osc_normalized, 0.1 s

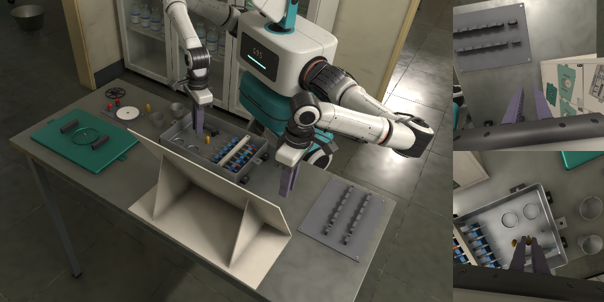R 378 8 899, 0 0 -100, -11 -99 0, 13. L 340 421 962, 0 0 -100, 91 40 0, 23. Base. Camera 893 914 1714, -43 -61 -66, -84 54 5

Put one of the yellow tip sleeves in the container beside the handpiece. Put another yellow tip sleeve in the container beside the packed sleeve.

[0.000, 0.000, -0.028, 0.000, 0.000, 0.000, 1.00, 0.000, 0.000, 0.000, 0.000, 0.000, 0.000, 0.64, 0.000, 0.000, 0.000]
